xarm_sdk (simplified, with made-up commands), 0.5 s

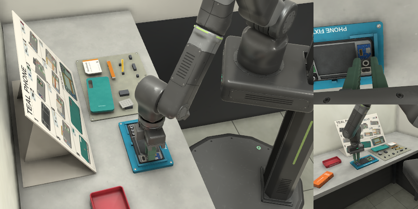R 358 396 31, -2 5 -100, -41 91 5, 16. Camera 285 1229 1060, 6 -71 -71, -99 -14 6
arm.set_servo_cartesian([358.0, 395.6, 30.8, 177.0, -0.1, -155.7])
arm.set_gripper_position(120)

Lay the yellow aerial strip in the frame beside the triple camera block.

arm.set_servo_cartesian([364.3, 380.5, 46.6, 177.2, 0.3, -150.6])
arm.set_gripper_position(106)
